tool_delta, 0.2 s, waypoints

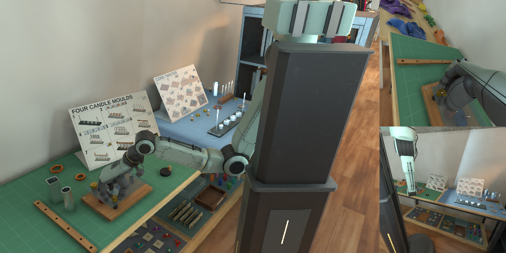R -262 746 804, 0 100 0, -100 0 -6, 15, tips 17 40 148, 31 73 149, 6 74 150, -13 52 67. Base. Camera 821, 1 47 88, 100 -3 0

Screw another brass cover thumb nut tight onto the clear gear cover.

R499501499500500514485t510536484i497484494m501481491r500500500 B500500500
